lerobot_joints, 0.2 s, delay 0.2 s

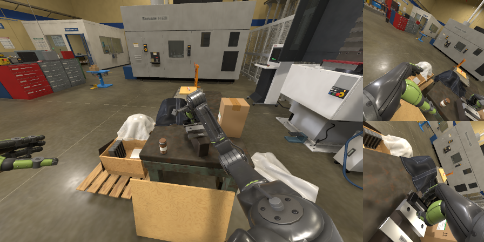R joints 47 40 -5 95 16 -99 2, 549 -477 175, 0 -34 -94, 97 -23 8, 23, tips 16 28 123, 22 67 125, 3 67 125, -13 63 122, -28 64 109. L joints 57 42 -27 134 -128 76 -72, 459 75 334, 27 -88 -40, -96 -29 -2, 96, tips 15 12 123, 21 -106 124, 4 -106 125, -13 -107 122, -28 -104 102. Torso joints 392. Camera 95 -56 540, 68 -52 -51, -61 -79 0
{"right_j1.pos": 46.8, "right_j2.pos": 39.6, "right_j3.pos": -4.7, "right_j4.pos": 94.5, "right_j5.pos": 15.7, "right_j6.pos": -99.5, "right_j7.pos": 1.7, "right_grip.pos": 24, "right_thumb_x.pos": 16.3, "right_thumb_y.pos": 28.3, "right_thumb_z.pos": 123.5, "right_index_x.pos": 21.5, "right_index_y.pos": 66.8, "right_index_z.pos": 125.5, "right_middle_x.pos": 3.5, "right_middle_y.pos": 66.8, "right_middle_z.pos": 125.3, "right_ring_x.pos": -12.7, "right_ring_y.pos": 62.5, "right_ring_z.pos": 121.6, "right_little_x.pos": -27.6, "right_little_y.pos": 63.5, "right_little_z.pos": 109.4, "left_j1.pos": 57.5, "left_j2.pos": 41.8, "left_j3.pos": -27.1, "left_j4.pos": 133.7, "left_j5.pos": -127.8, "left_j6.pos": 76.4, "left_j7.pos": -72.3, "left_grip.pos": 100, "left_thumb_x.pos": 15.0, "left_thumb_y.pos": 12.0, "left_thumb_z.pos": 123.1, "left_index_x.pos": 21.1, "left_index_y.pos": -105.6, "left_index_z.pos": 124.2, "left_middle_x.pos": 4.0, "left_middle_y.pos": -106.2, "left_middle_z.pos": 125.3, "left_ring_x.pos": -12.6, "left_ring_y.pos": -106.9, "left_ring_z.pos": 121.5, "left_little_x.pos": -28.2, "left_little_y.pos": -104.4, "left_little_z.pos": 102.2, "t1.pos": 392.0}

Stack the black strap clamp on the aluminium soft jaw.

{"right_j1.pos": 41.2, "right_j2.pos": 41.8, "right_j3.pos": -1.5, "right_j4.pos": 96.2, "right_j5.pos": 13.3, "right_j6.pos": -99.4, "right_j7.pos": 5.6, "right_grip.pos": 9, "right_thumb_x.pos": 17.0, "right_thumb_y.pos": 67.4, "right_thumb_z.pos": 104.5, "right_index_x.pos": 20.2, "right_index_y.pos": 41.5, "right_index_z.pos": 115.9, "right_middle_x.pos": 4.8, "right_middle_y.pos": 53.0, "right_middle_z.pos": 119.7, "right_ring_x.pos": -11.6, "right_ring_y.pos": 56.5, "right_ring_z.pos": 118.9, "right_little_x.pos": -27.5, "right_little_y.pos": 63.5, "right_little_z.pos": 109.4, "left_j1.pos": 57.4, "left_j2.pos": 41.8, "left_j3.pos": -27.1, "left_j4.pos": 133.6, "left_j5.pos": -127.9, "left_j6.pos": 76.4, "left_j7.pos": -72.3, "left_grip.pos": 100, "left_thumb_x.pos": 15.0, "left_thumb_y.pos": 11.9, "left_thumb_z.pos": 123.1, "left_index_x.pos": 21.1, "left_index_y.pos": -105.6, "left_index_z.pos": 124.2, "left_middle_x.pos": 4.0, "left_middle_y.pos": -106.2, "left_middle_z.pos": 125.3, "left_ring_x.pos": -12.6, "left_ring_y.pos": -106.9, "left_ring_z.pos": 121.5, "left_little_x.pos": -28.2, "left_little_y.pos": -104.4, "left_little_z.pos": 102.2, "t1.pos": 392.0}
